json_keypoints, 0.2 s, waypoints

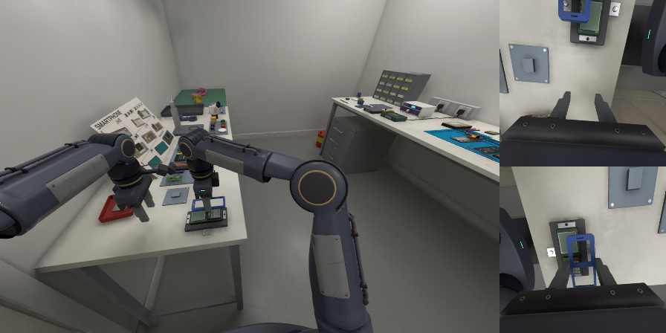R 470 57 64, 0 0 -100, 100 -3 0, 47. L 448 241 81, 0 0 -100, -100 2 0, 46. Base. Camera 59 -14 497, 80 -14 -59, -17 -98 0
{"right": {"points": [469.4, 56.9, 183.7, 436.5, 57.5, 63.5, 503.3, 55.8, 63.8]}, "left": {"points": [447.9, 241.1, 200.6, 415.0, 241.5, 80.6, 481.0, 240.2, 80.7]}, "base": [0.0, 0.0, 0.000]}

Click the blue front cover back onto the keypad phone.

{"right": {"points": [446.2, 67.7, 178.1, 417.7, 68.4, 58.1, 474.5, 67.0, 58.1]}, "left": {"points": [447.8, 240.4, 200.2, 415.1, 241.1, 80.1, 481.1, 239.9, 80.3]}, "base": [0.1, 0.1, 0.000]}
